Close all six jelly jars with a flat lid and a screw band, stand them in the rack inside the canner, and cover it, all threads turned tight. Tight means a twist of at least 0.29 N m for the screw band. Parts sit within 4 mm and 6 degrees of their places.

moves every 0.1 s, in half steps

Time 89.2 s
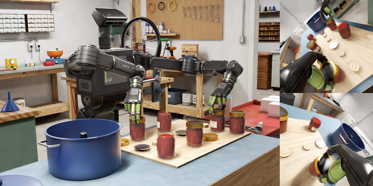C509 R494596648500600500483500401065t515507624i523587625m506588625r490541557l479541552e444523626 L591595676500600500576500565065t515493624i524413625m507412625r490458556l478459551e567548748

R498498500500502500500 Lr500499499
hold
Rt500511500r500501499
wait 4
Rt500505500i500498500m500497500 Lt500494500i500502500m500503500
R498496500t501500500i501500500m500499500 L496496500t501500500i499500500m500501500
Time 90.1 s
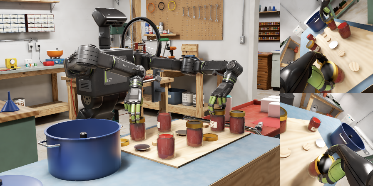C509 R494596648500600500482500402066t515507625i524587625m506588625r490542556l478541551e445523626 L591595676500600500576500565066t515493624i524413625m507412625r490458556l478459551e567548748

R498490498t500498500i500502500m500502500e498488502 L496490500t500502500i500498500m500498500
R500478498500496500500t500496500i500504500m500504500e496472506 L494478500500496500500t500504500i500496500m500496500
R500456496500490500500t500490500i499511500m500511500r500499502l500499502e482452507 L488456501500488500500t499510500i500489500m500489500r500501502l500501501
R497438488498484500500t500483498i500512500m500515500r500497503l500499504 L480442497500478500500t500517498i500485499m500485500r500503503l500502505
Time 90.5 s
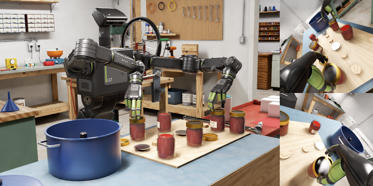C509 R495589647500600500488500401081t515499625i523595626m506595625r490542557l478541552e443516628 L590588676500600501572500570081t515501624i524405626m507405626r490458557l478459551e568546750

R500430470500474500500t500486498r500499506l500499503 L467444492500464500500t500514499r500502506e518482547
R502434448500464500500t500493499i500504500r500499504l501499505 L451456488500452500500t500507499
R505456425500458500500t500499500i500504499r500500503 L432490481500444500500i500498500r500500503
R508484413500454500500r500500502l501499504 L420524474500440500500r500500502l501500502
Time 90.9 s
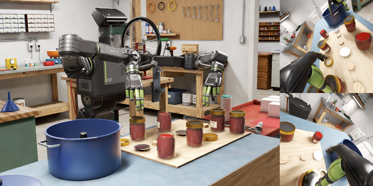C509 R496578634500600500516500401096t515489623i524603625m506604625r490540562l479540557e427512625 L579583672501600501541499591096t515511623i524395624m507396625r490460562l478461556e571544763

R508522415498454500500r500500502 L412552472500442500500r500500502
R506552421498454500500r500500502 L408568473500442500500r500500502
R505580437500454500500r500500502l500500501 L408572473498442502500r500500502l500500502
R505600454500456500500r500500502 L408570473498444502500r500500502e490540467
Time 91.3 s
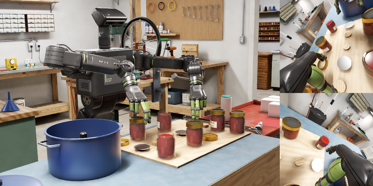C509 R498591618500600500549500413096t515489623i524605625m506604625r490540565l479539559e414522622 L559598665500600501498499600096t515511623i524395625m507396625r490460564l479461558e572548766

R503600466498460500500 L420562478500450500500l500500502
R502588474498466500500 L436548481500456500500
R501566484500474498500 L457532487498468500500
R499542492500484498500 L477518494498482500500
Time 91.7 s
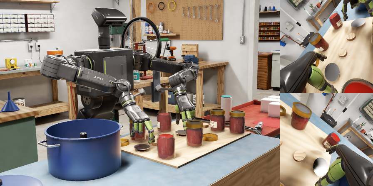C509 R499608612500600500568500426096t515489623i524605625m506604625r490540566l478539560e410532620 L546608661500600500471500596096t515511623i524396625m507396625r490460566l479461559e568556757

R500522500500492500500 L490508499
L496500502500498500500
L500498504
hold
hold
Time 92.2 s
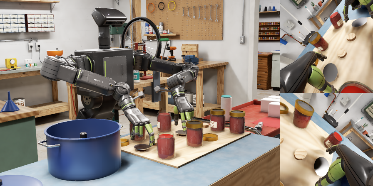C509 R499610612500600500569500428096t515489623i524605625m506604625r490540566l478539560e410533620 L546609661500600500469500595096t515511623i524396625m507396625r490460566l479461559e568557756

hold
hold
R500498504
hold
R500496504
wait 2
R498520498t500513501i500488501m500490500 L506518500t500487501i500511501m500509500
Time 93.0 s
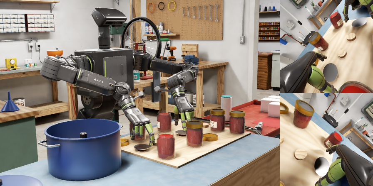C509 R499610612500600500569500428096t515489623i524604625m506604625r490540566l478539560e410533620 L546609661500600500469500595096t515511623i524396625m507396625r490460566l479461559e568557756

R496538496t500515501i500485501m500488500e508512497 L510536497t500484501i500513501m500511500
R496528498t500514500i500487500m500488500 L508528497i500512500m500511500
Rt500511500i500489500m500488500 Lt500489500i500509500m500512500
Rt500503500i500499500m500497500 L498500504t500494500i500508500m500511500
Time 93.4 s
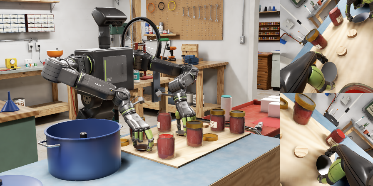C509 R499615611500600500569500428066t515507624i524587625m506588625r490540566l478539560e411535620 L547614660500600500469500595067t515493624i524412626m507411626r490460566l479461560e567559755

Rt500504500i500498500m500497500r500500499l500500499 Lt500495500i500504500m500505500
Rt500502500r500500501l501500500 Lt500499500i500498500m500504500
Rt500503500i500498500m500498500r500500499l501500499 Lt500497500i500498500m500499500l500500499
Lr500499499
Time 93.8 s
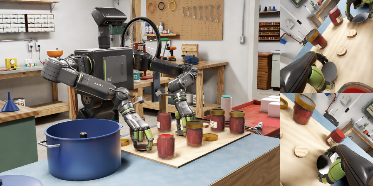C509 R498615611500600500569500428064t515508624i524587625m506587625r490540566l479539559e411535620 L547614660500600500469500595064t515492624i524412626m507414626r490460565l478461559e567559756

Rr500501498l500500498 Lr500499498l500500498
R500496502 L500496502m500501500
R500492502 L500492502
R500486500r500500499 L500484504
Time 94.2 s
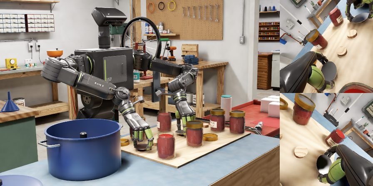C509 R499614611500600500569500428064t515508624i524587625m506587625r490541564l479539557e411535620 L547613660500600500469500595064t515491624i524412626m507413626r490459564l478461558e567559756

R502476500 L499476508
R506454496 L495458516
R511434489 L494438527
R521412482e506458506 L491416539
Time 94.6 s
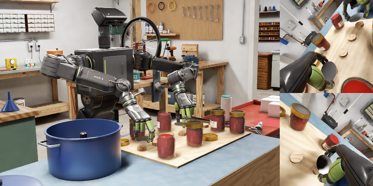C509 R500603609500600500569500428064t515508624i524587625m506587625r490540563l479539557e410531620 L546603664500600500469500595064t515491624i524412626m507413626r490459564l478461558e569555758

R526400474 L486404549e516448529
R535404463 L472408552
R546422450 L457420547
R558450438 L447446538502500500500
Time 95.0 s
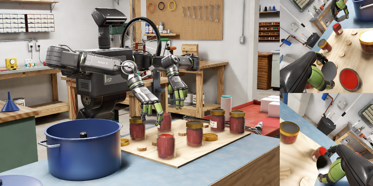C509 R510585599500600500569500428064t515508624i524587625m506587625r490540563l479539557e415522622 L539584674500600499469501595064t515491624i524412626m507413626r490459564l478461558e571545763

R561472431 L446468530
R554486440 L453484520
R543494455e555502506 L467494512
R524498474e534500505 L482498507
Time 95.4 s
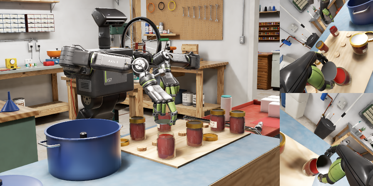C509 R521582586500600500569501428063t515508624i524587625m506587625r490540563l479539557e429523622 L530581678500600500469500595064t515491624i524412626m507413626r490459564l478461558e571543761

R511496489e516504503 L494498504
hold
hold
R498500502
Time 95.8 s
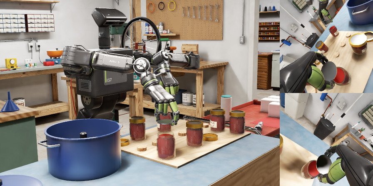C509 R522582586500600500569500428063t515508624i524587625m506587625r490540563l479539557e430523623 L530581678500600500469500595064t515491624i524412626m507413626r490459564l478461558e571543761

hold
hold
hold
R498504506 L496506504
R499514510500498500500 L492516507
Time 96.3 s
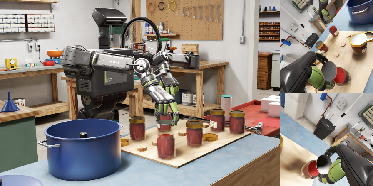C509 R522583586500600500569500428063t515508624i524587625m506587625r490540563l479539557e430523622 L530582678500600500469500595064t515491624i524412626m507413626r490459564l478461558e571543761

R499526514 L491526509
R499534516 L491534509
R499536516 L491536509
R501534512 L493534509
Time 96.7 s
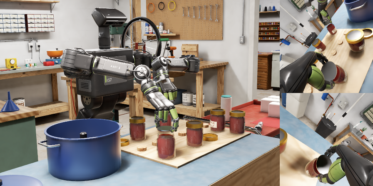C509 R522590588500600500570500428063t515508624i524587625m506587625r490540563l479539557e430526622 L528589679500600500469500595064t515491624i524412626m507413626r490459564l478461558e571548761

R499524508 L494526506
R498514506 L498514502
R498506502 L498506502
R500502502 Le502494502
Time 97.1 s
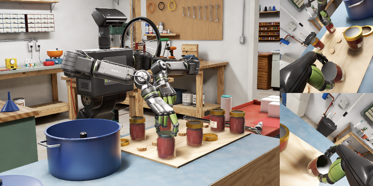C509 R522595589500600500570500428063t515508624i524587625m506587625r490540563l479539557e431528622 L527594680500600500469500595064t515491624i524412626m507413626r490459564l478461558e570550761

L500500502
hold
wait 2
R498498502t500501500 L498498502t500499500
Rt501500500i500500501m500499500 L498496502t501500500m500501500
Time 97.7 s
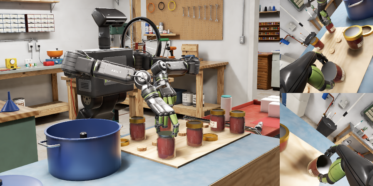C509 R522595589500600500570500428064t515508624i524587625m506587625r490540563l479539557e431528622 L527594680500600500469500595064t515491624i524412626m507413626r490459564l478461558e571549761

R498490504500498500500t500498500i500502500m500502500 L500492502t500502500i500498500m500498500
R496478506t500495500i500505500m500505500 L506486504500496500500t500505500i500495500m500495500
R491458509500494500500t500488500i500510499m500511500r500500501l500500501e488476503 L525480506500488500500t500513500i500489500m500489500r500500501l500500501
R485440517500490500500t500483499i500515499m500516500r500500502e478474502 L545478507500478500500t500518499i500488500m500484500
